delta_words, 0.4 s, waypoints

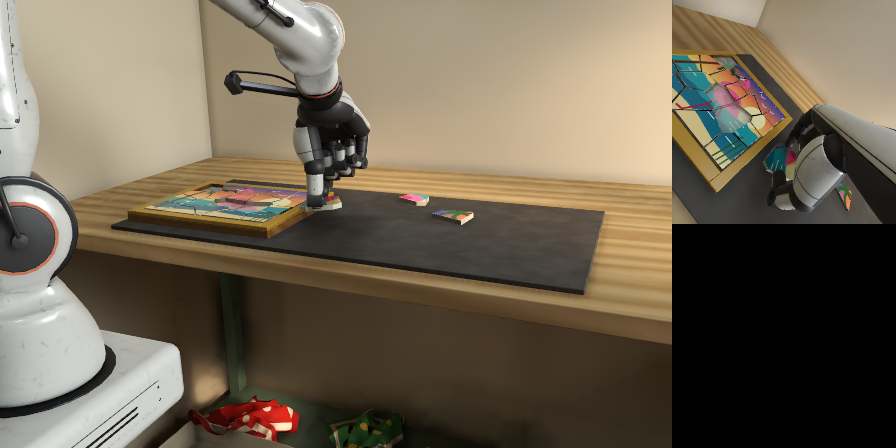R -31 266 986, 2 100 0, 14 0 99, 30, tips 23 32 157, 23 101 157, 9 64 89, -15 60 80, -31 59 73. Camera 309, -1 29 96, 100 3 0

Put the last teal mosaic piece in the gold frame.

R left 62 up 1 away 24 ccw 34 tipleft 1 close 16t500508497i501493497m500500500r500500499l500500500
